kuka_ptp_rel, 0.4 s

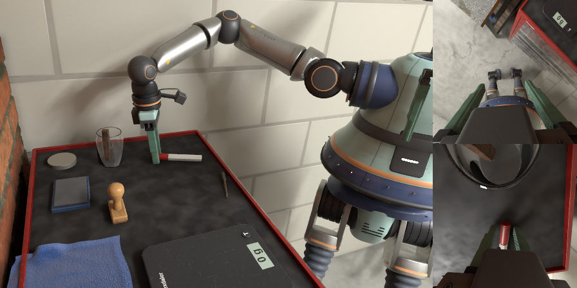R joints 13 110 -36 83 -62 78 -136, 283 -596 15, -7 11 -99, -90 -43 1, 34. L joints 126 8 -87 84 -55 101 -99, 347 -19 240, 0 0 -100, 0 -100 0, 80. Torso joints 363. Camera 955 -184 473, -83 -30 -47, -38 92 7

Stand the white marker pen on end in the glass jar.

R: GRIP(0.0)
